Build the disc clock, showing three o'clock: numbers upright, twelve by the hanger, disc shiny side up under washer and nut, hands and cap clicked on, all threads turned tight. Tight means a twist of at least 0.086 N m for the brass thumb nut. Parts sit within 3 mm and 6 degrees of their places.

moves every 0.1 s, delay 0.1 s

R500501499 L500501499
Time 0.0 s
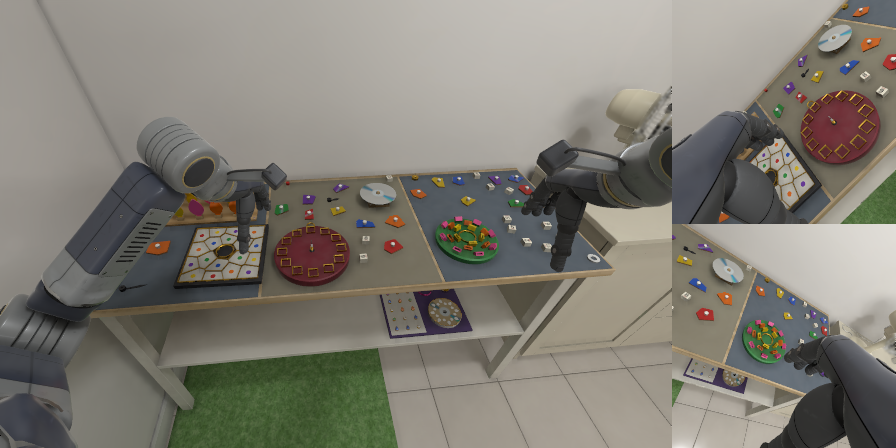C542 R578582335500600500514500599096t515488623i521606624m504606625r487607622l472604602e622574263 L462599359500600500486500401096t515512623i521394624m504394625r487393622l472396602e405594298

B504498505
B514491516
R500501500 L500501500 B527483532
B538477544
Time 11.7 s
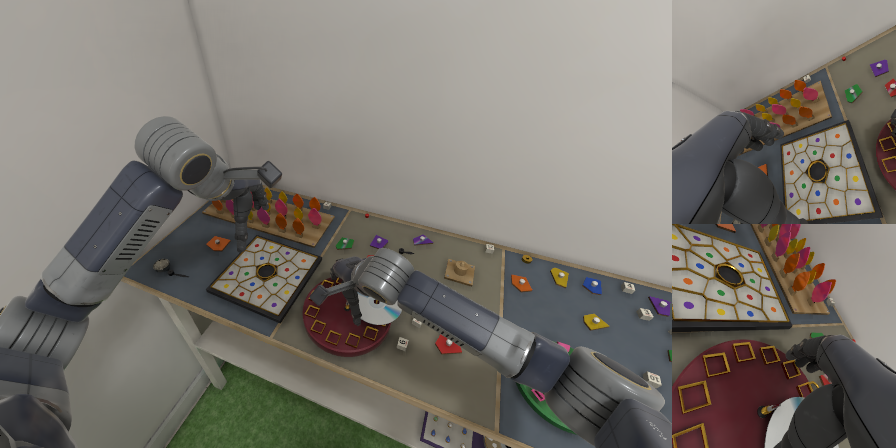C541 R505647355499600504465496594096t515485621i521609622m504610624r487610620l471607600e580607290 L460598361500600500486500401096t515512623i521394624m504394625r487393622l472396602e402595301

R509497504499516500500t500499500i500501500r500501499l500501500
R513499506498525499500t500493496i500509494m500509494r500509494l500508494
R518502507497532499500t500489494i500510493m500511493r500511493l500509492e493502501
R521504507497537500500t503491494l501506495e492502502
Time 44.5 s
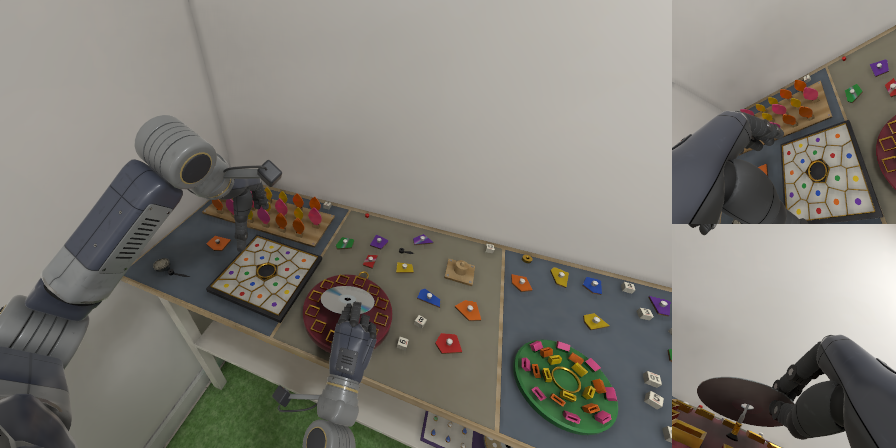C541 R508645344521531593514405528000t515540624i524550626m506552625r490543556l478542551e536637230 L460598362500600500486500401096t515512623i521394624m504394625r487393622l472396602e402595302

R498511502496501500500
R498510502495500501500
R498508503494500501500
R499508503494500501500
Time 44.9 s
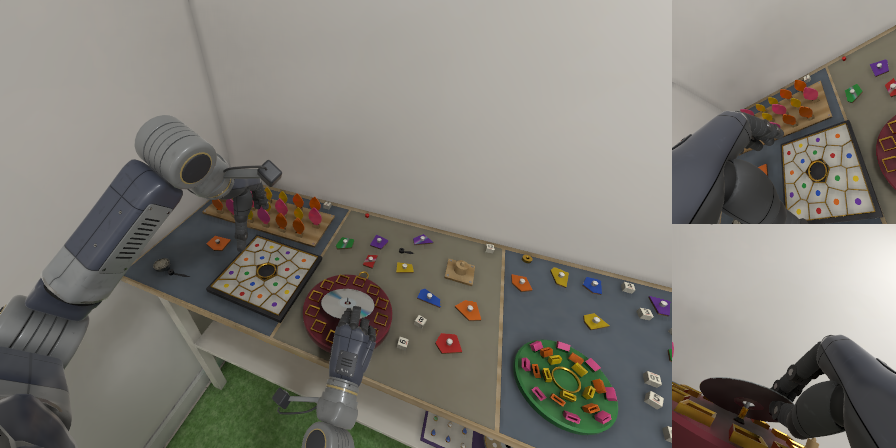C541 R508649344522536591515407533000t515540624i524550626m506552625r490543556l478542551e536637230 L460598362500600500486500401096t515512623i521394624m504394625r487393622l472396602e402595302

R498507502494500501500
R499506502495500501500
R498505503497500501500
hold
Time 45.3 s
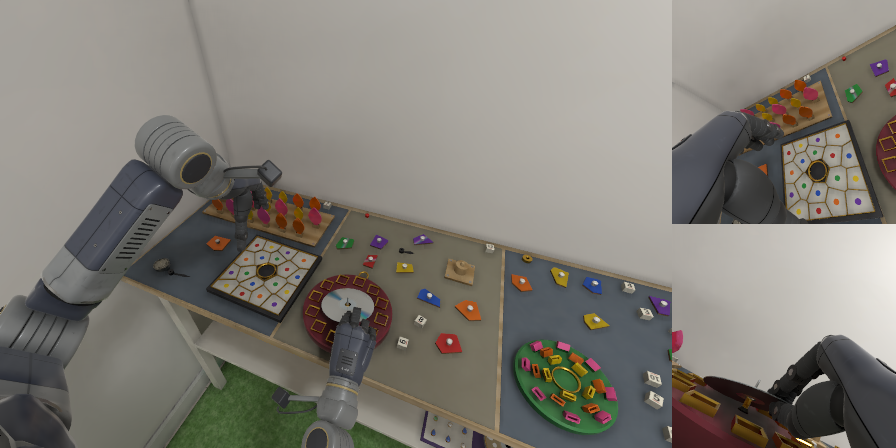C541 R508651344521543588517410540000t515539624i524550625m506552625r490543556l478542551e537637229 L460598362500600500486500401096t515512623i521394624m504394625r487393622l472396602e402595302

hold
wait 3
R499504502t504518493i497491496m500494497
hold
hold
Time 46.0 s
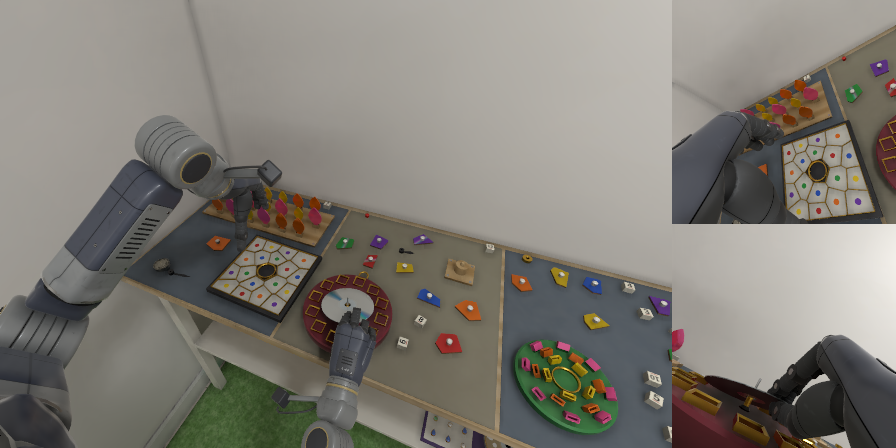C541 R508651344521543588517410541000t515539624i524550626m506552625r490543556l478542551e536637229 L460598362500600500486500401096t515512623i521394624m504394625r487393622l472396602e402595302

hold
Rt502509497i499495498m499497499
R498502503t500499500i500499500m499500500
R498501503t500498500i500501500m500502500
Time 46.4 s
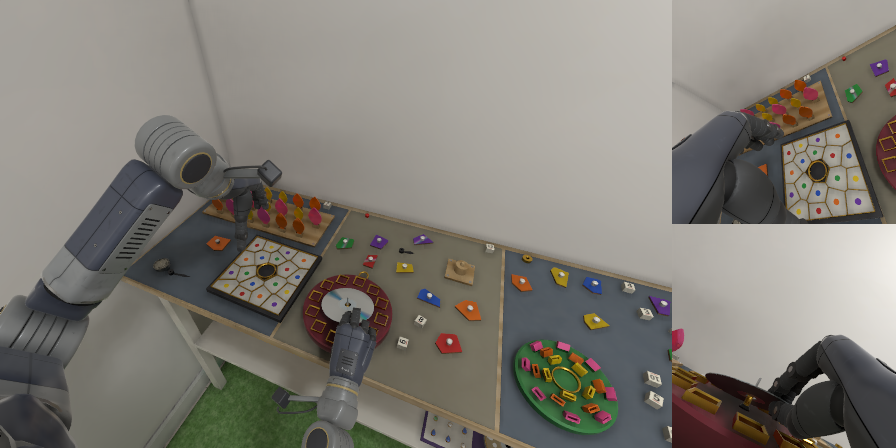C541 R508651344521543588517410541000t516539624i524551626m506552625r490543556l478542551e537637229 L460598362500600500486500401096t515512623i521394624m504394625r487393622l472396602e402595302

Rt500497500i500502500m501503500
Rt500497500i500504500m501504500
R499502502t500495500i500512501m500506500r500499502l500499501
R499502501t500495499i501515500r500496503l501498505
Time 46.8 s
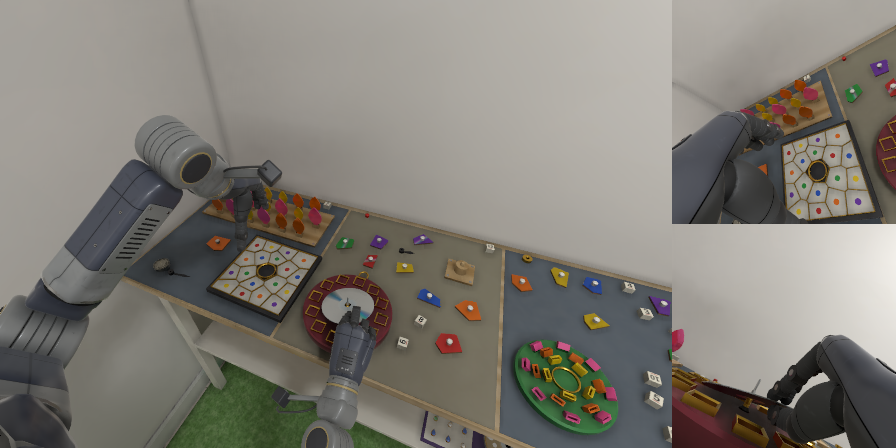C541 R508651344521544588517410541003t515535625i523550626m507556625r490543556l478542551e536637229 L460598362500600500486500401096t515512623i521394624m504394625r487393622l472396602e402595302

R498503500t500497500i501511500m499504500r500499505l500499503
R498503498i500503499r500499503l501498505
R498503496r500501505l501499504
R497502494
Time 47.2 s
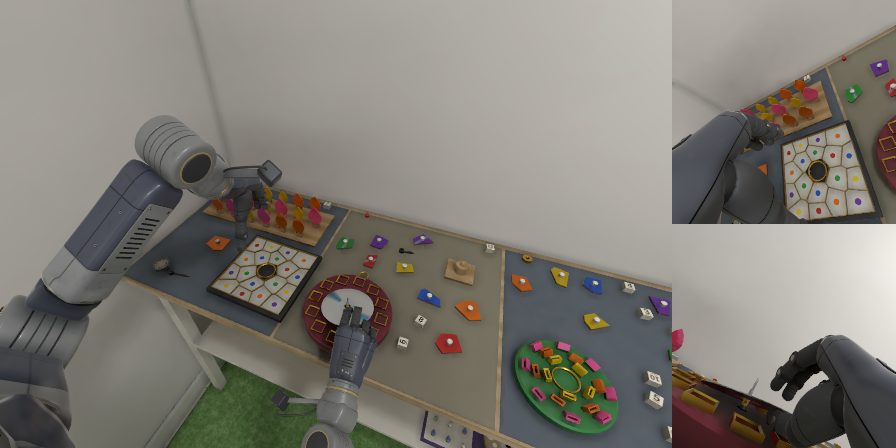C541 R508651342521544588517410541016t515531624i524562626m506561625r490541561l478540556e538637228 L460598362500600500486500401096t515512623i521394624m504394625r487393622l472396602e402595302

R497502494i500499500r500501503l500500502
R497501494r500500502l500500502
R498500494499500500500
R502496496496499501500
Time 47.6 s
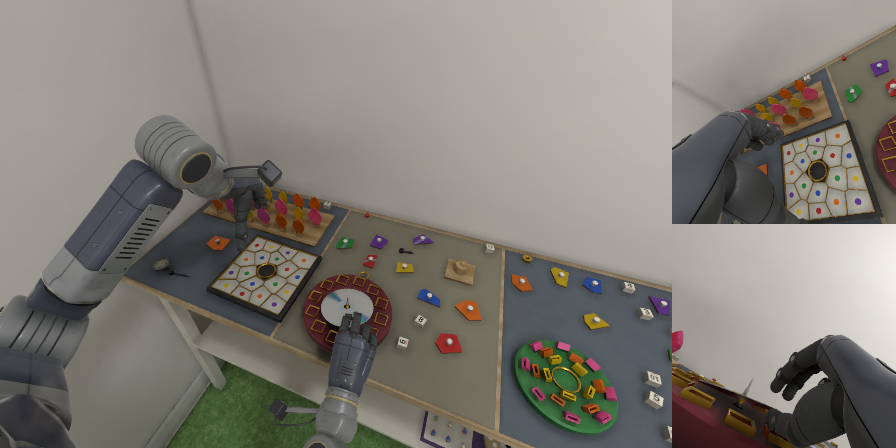C541 R507650338521544588517410541015t515531625i523561626m506561625r490541565l479539559e542638228 L460598362500600500486500401096t515512623i521394624m504394625r487393622l472396602e402595302

R503490499493497502500t500501500r500499501
R504484503488495502500t500502500e559498534
R507484504484494502500e558493537
R509489504481493502500e551490529
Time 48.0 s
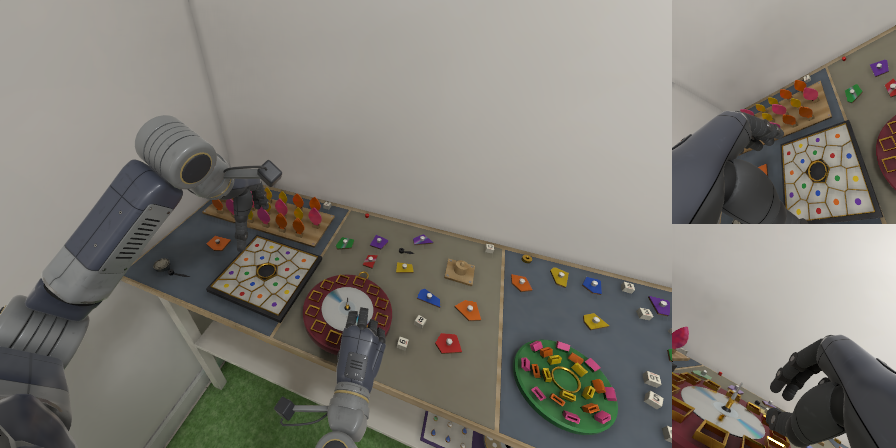C541 R510644337515555582517417553014t515532625i523561626m506561625r490540566l479539560e558638234 L460598362500600500486500401096t515512623i521394624m504394625r487393622l472396602e402595302

R510493504480492502500e540490518
R511496505480492502500e530492509
R511499506480492502500
R512499507479492501500
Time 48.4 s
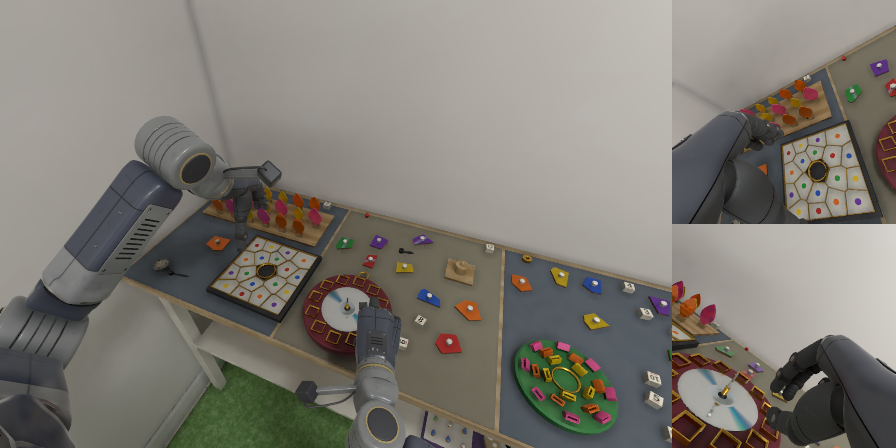C541 R515642337504577564511436576013t515533625i523561626m506561625r490540566l479539560e571636241 L460598362500600500486500401096t515512623i521394624m504394625r487393622l472396602e402595302

R511499508479492500500e510496507
R510499508480491499500e512494516
R511500507480491499500
R512501506479492498500
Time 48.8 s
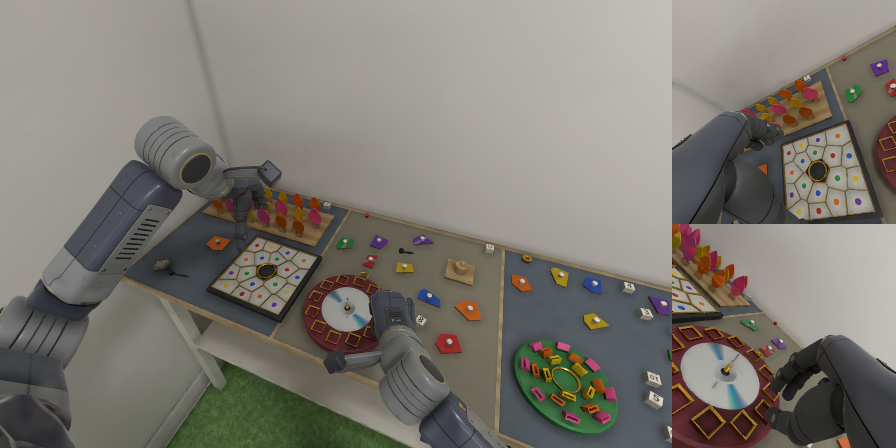C541 R521642338498593537501463593013t515533625i523561626m506561625r490540566l479539560e574634246 L460598362500600500486500401096t515512623i521394624m504394625r487393622l472396602e402595302

R511501506480492498500
R510501506481492498500
R508501505483493498500
R505501504488495498500
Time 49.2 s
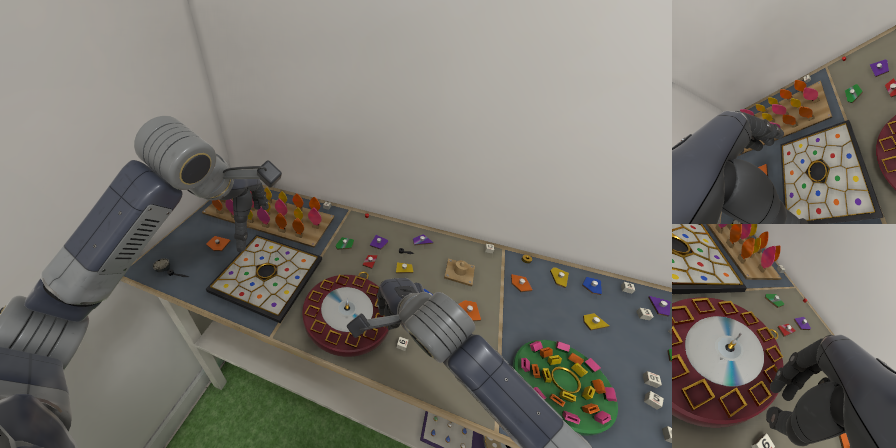C541 R526642339498600509488491599013t515533625i523561626m506561625r490540566l479539560e582627261 L460598362500600500486500401096t515512623i521394624m504394625r487393622l472396602e402595301

R503501503493497498500
hold
R499501501499500500500
hold
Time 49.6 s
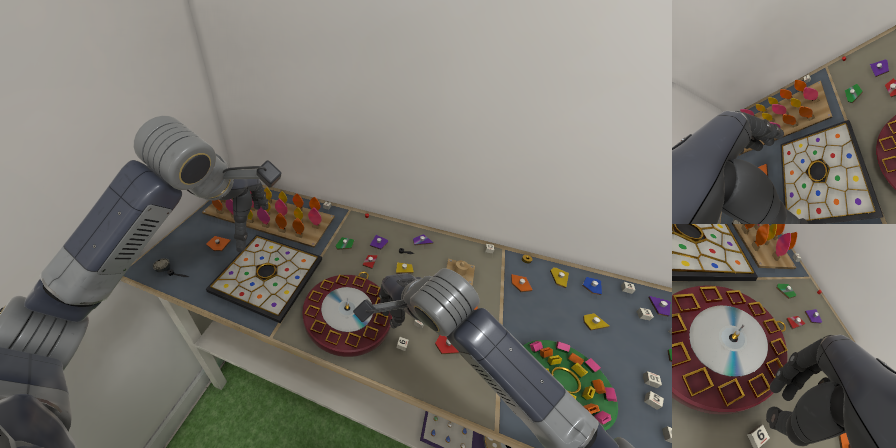C541 R527642339500600500484500599013t515533625i523561626m506561625r490540566l479539560e584623268 L460598361500600500486500401096t515512623i521394624m504394625r487393622l472396602e402595301

hold
R499502502
Rt500495501i500507502m500497498
Rt499482503i498521503m499486486
Rt500467501i495535500m499482468
Rt500462498i495536497m500488459
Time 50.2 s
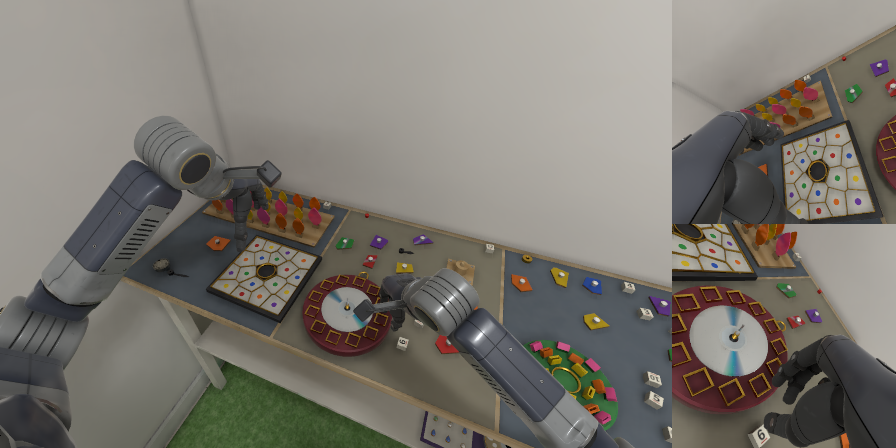C541 R527642339500600500484500599026t514522627i523575628m505551616r490540566l479539560e584623268 L460598361500600500486500401096t515512623i521394624m504394625r487393622l472396602e402595301

Rt501472496i495524495m501498467
Ri496511497m501501482
Rm501500493
hold
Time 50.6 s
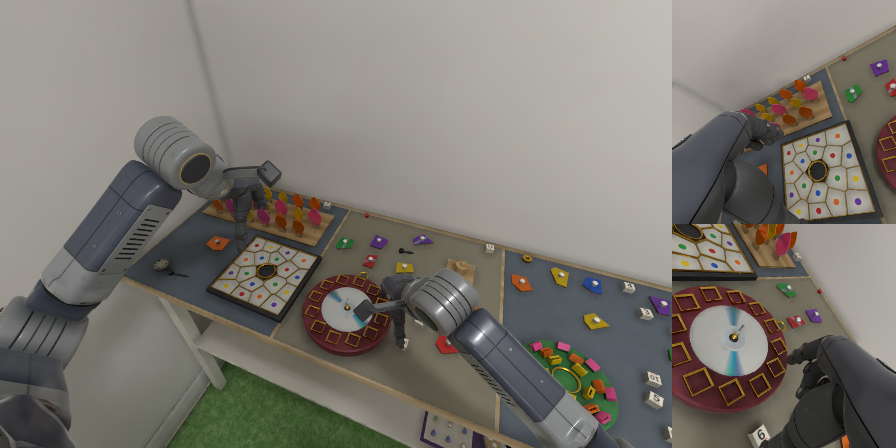C541 R527642339500600500484500599071t515489623i516606624m506544576r490540566l479539560e584623268 L460598361500600500486500401096t515512623i521394624m504394625r487393622l472396602e402595301

hold
R505501499500504500500t500503501i500496501m500500499
R514501496500510500500t500511501i500489501
R527502491499518499500i500488501e503509477
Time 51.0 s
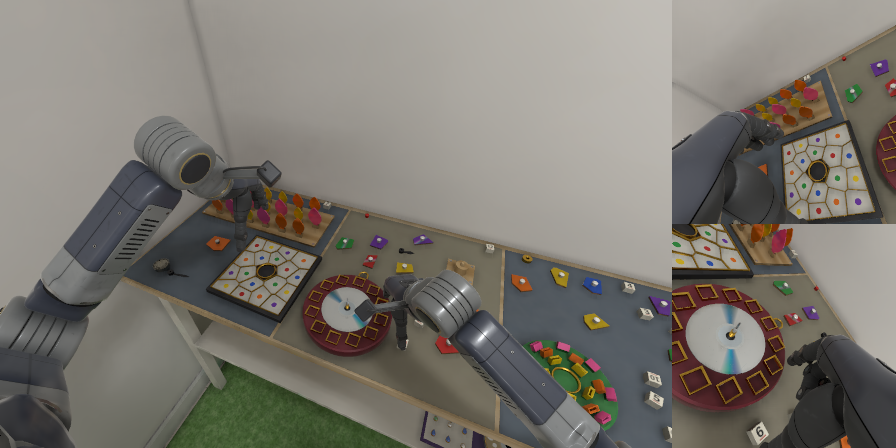C541 R529642338500600500489500599068t515490624i516603625m506544574r490540566l479539560e584623267 L460598361500600500486500401096t515512623i521394624m504394625r487393622l472396602e402595301

R539503487499526499500t499512500i499486500e502512471
R550504483500532499500t499511500i499487500e498515464
R556505480500536498500t500512500i500487500e494515462
R558505478499537498500t500513500i500487500e492513464
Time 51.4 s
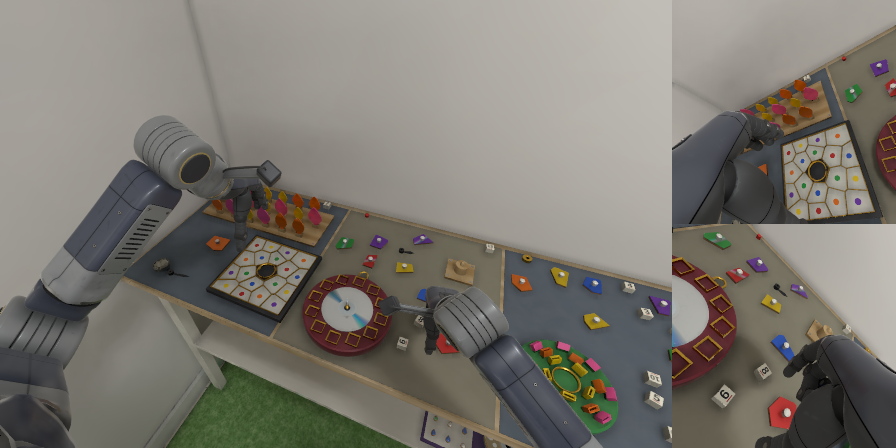C541 R548642332501600500529500596044t515505624i515585625m506544574r490540566l479539560e584628257 L460598361500600500486500401096t515512623i521394624m504394625r487393622l472396602e402595302

R558505478499536499500t500511500i500488500e490511466
R558505477499534499500t500510500i500495500e489510468
R558505476499532499500t500508500i500496500e489508472
R559506475499531499500t500502499i500495499l500500499e489507475
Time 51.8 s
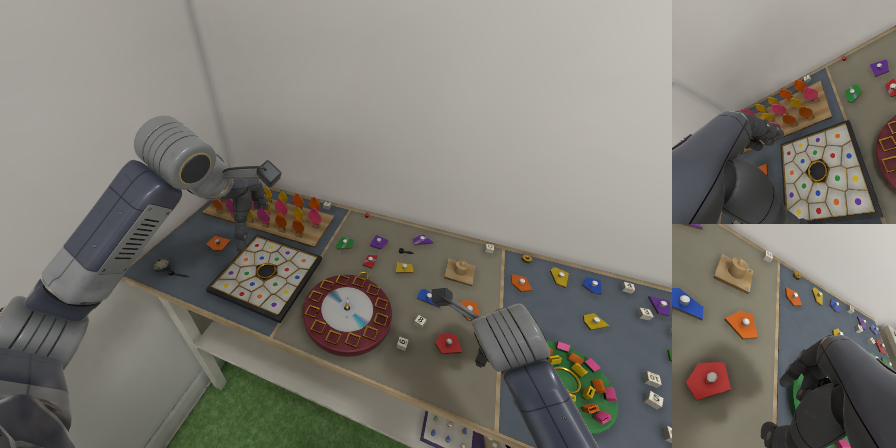C541 R574644321501600499574500568024t515519625i515573625m506543574r490540566l479539560e580632245 L460598362500600500486500401096t515512623i521394624m504394625r487393622l472396602e402595302

R559506475499531500500t500501500i500498500e490505478
R558505474500529500500t500502500i500497500e492503482
R558505473500528499500t501510499i501492499m500500498r500500498l501500498e495501485
R558506473500528499500t500502500i500498500m499500500r499500500l501500500e500500489
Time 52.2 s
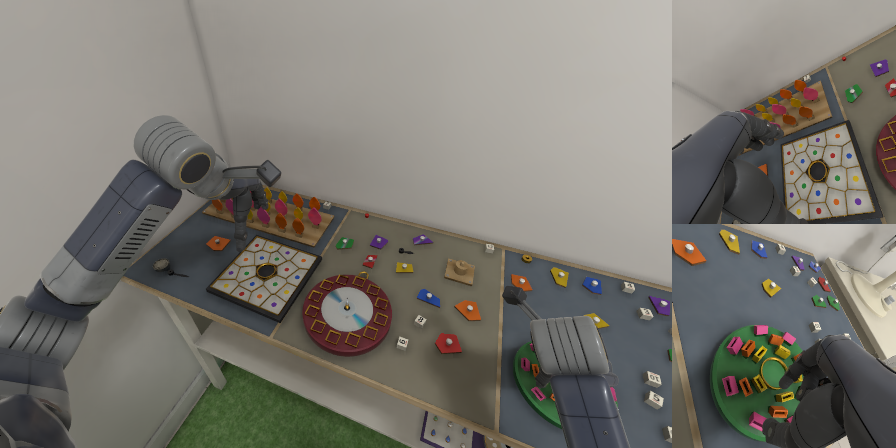C541 R600646309500600499596500529020t515522624i515570625m506543574r490540566l478539559e576634237 L460598362500600500486500401096t515512623i521394624m504394625r487393622l472396602e402595302

R558505473500527500500i500503500m500500501r500500501l500500501e506498492
R558505472500526500500e511496494
R558505472500526499500e515493496
R558505472500526499500t500499500e519491498
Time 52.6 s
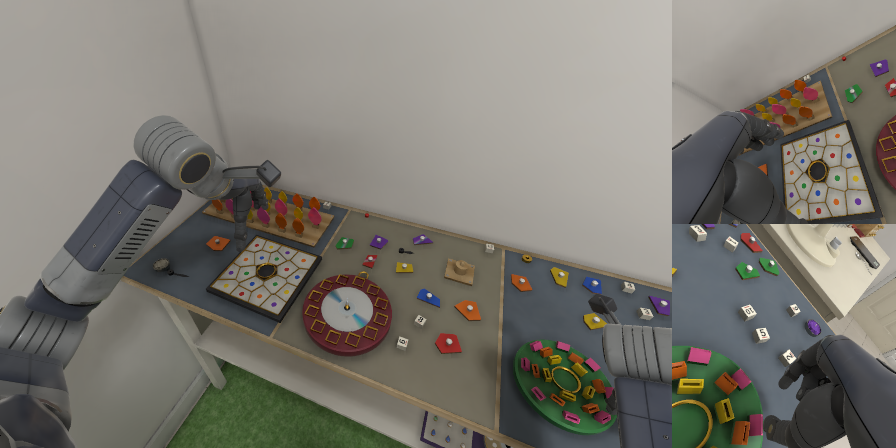C541 R626648296499600499599501488018t515524624i515570625m506543574r490540566l478539560e579633234 L460598362500600500486500401096t515512623i521394624m504394625r487393622l472396602e402595302

R556505473500526499500e521490500
R550506476500523499500e521489501
R541507481500519499500e518490501
R527507487500513499500e512493500
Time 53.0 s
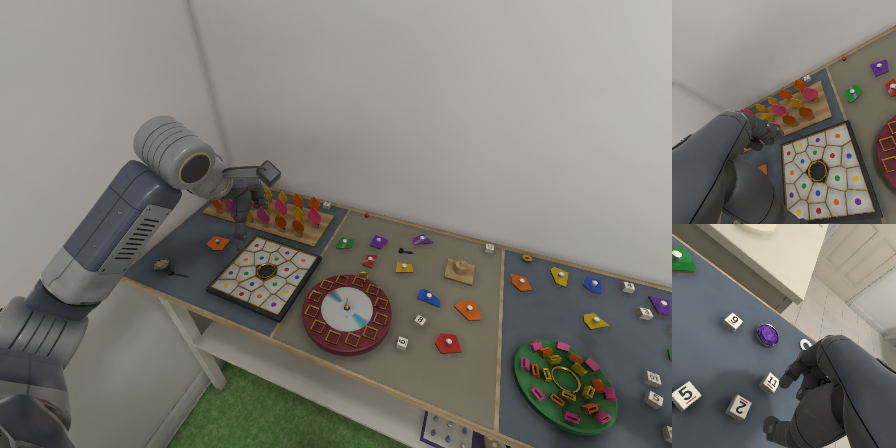C541 R649650285499600500589500454019t515523624i515571625m506543574r490540566l478539560e588629235 L460598362500600500486500401096t515512623i521394624m504394625r487393622l472396602e401595302

R514505494500507499500
R505503499
hold
R499501501500500500500
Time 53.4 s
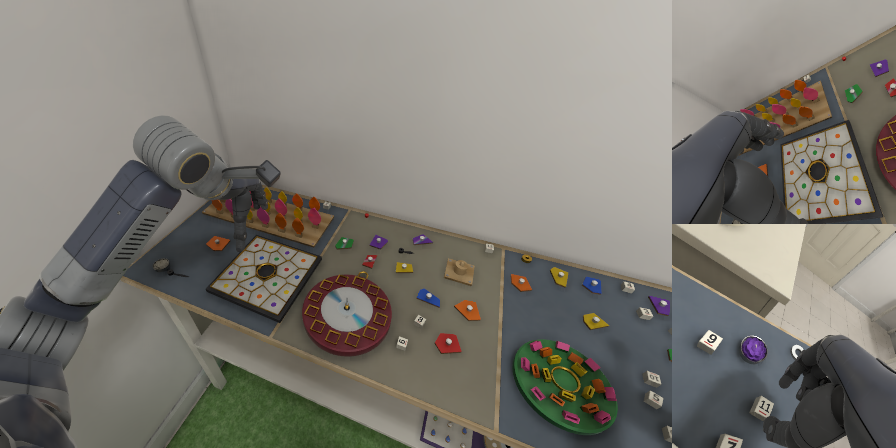C541 R655652282500600500584500445019t515523624i515571625m506543574r490540566l478539560e591627236 L459598362500600500486500401096t515512623i521394624m504394625r487393622l472396602e401595302

hold
R499501501
R499504502
R499507502
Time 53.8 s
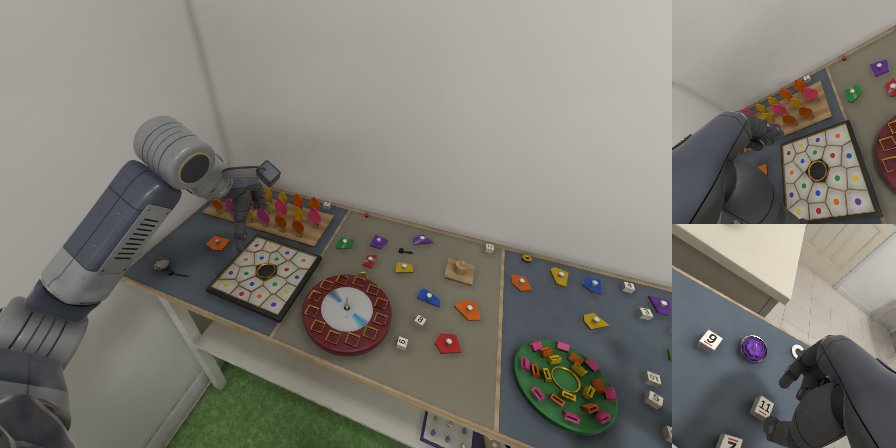C541 R655652282500600500584500445019t515523624i515571625m506543574r490540566l478539560e591627236 L460598362500600500486500401096t515512623i521394624m504394625r487393622l472396602e401595302

R499511501
R499514501499501500500t500504500i499497500
R499515501t500510500i500490500
R499513502500500500500t500505500i500494500
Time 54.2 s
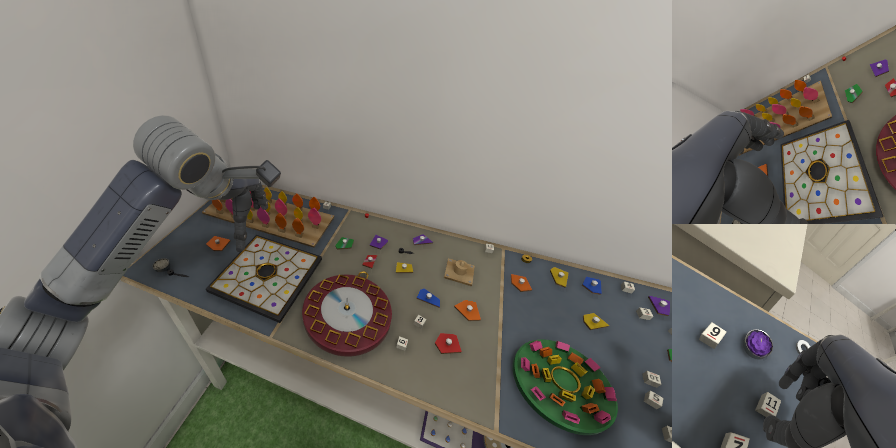C541 R655657282500600499583500444017t515525624i515570625m506543574r490540566l478539560e589628236 L460598362500600500486500401096t515512623i521394624m504394625r487393622l472396602e402595302

R499510501t501505499i501496499m500500499r500500499l501500499
R499506501t500501500i500498500m499500500l501500500
R499503501t500503500i500497500
Rt500499500i500501500
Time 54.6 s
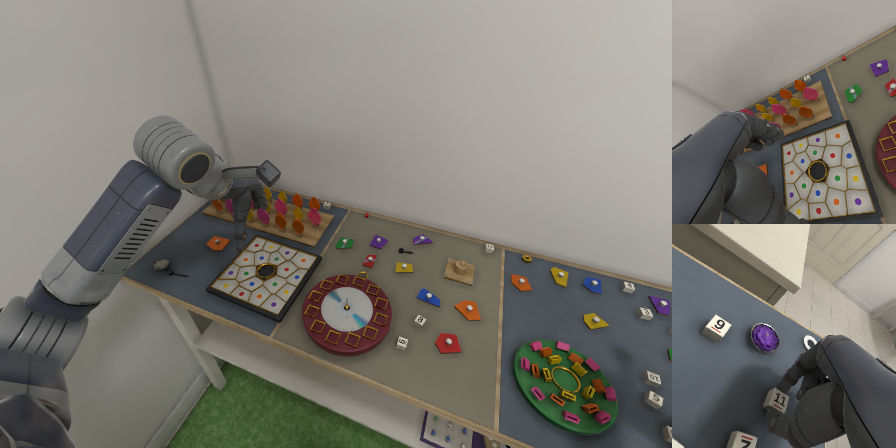C541 R655660282500600500583500445008t515530624i516564625m506543574r490540566l479539559e588629236 L460598362500600500486500401096t515512623i521394624m504394625r487393622l472396602e402595302

Rt501506498i501495498m500500498r500500499l500500499
Rt501512496i501490496m501500497r500500497l500500497
Rt501513496i501488496
Rt501513496i501488496m500500497r500500497l501500497
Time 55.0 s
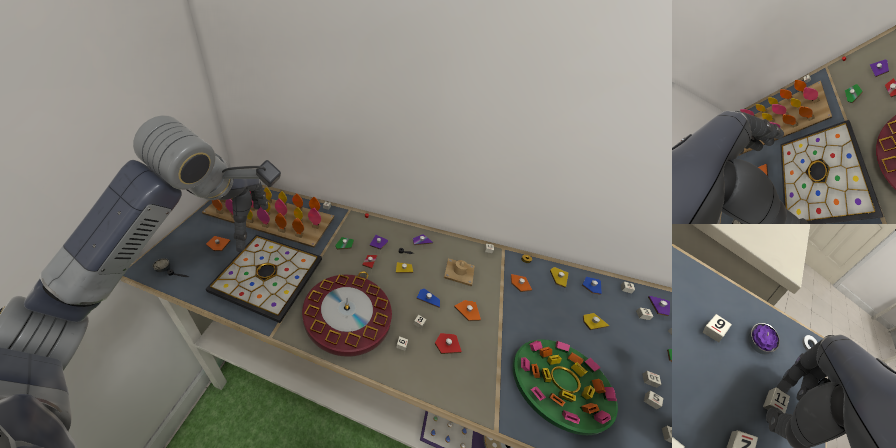C541 R655661282500600500583500445006t515532623i516562624m506544572r490540564l479539558e588629236 L460598362500600500486500401096t515512623i521394624m504394625r487393622l472396602e402595302

Ri502488497m500500497r500500497
Rm500500497l501501498
Rm500500497r500500497l500500498
hold
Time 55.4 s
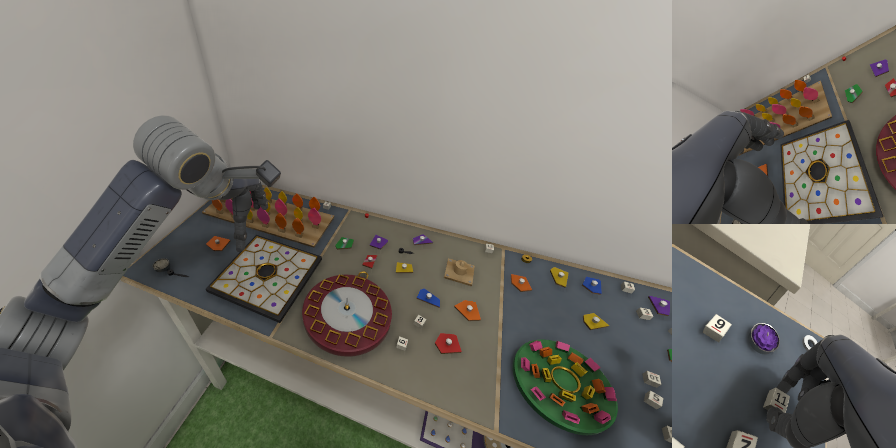C541 R655661282500600500583500445006t515532623i516562625m507544569r491540561l479540555e588629236 L460598362500600500486500401096t515512623i521394624m504394625r487393622l472396602e402595302

Rm500500497r500501497l500500498
hold
Rm500500497l500501498
R499500501r499501499
hold
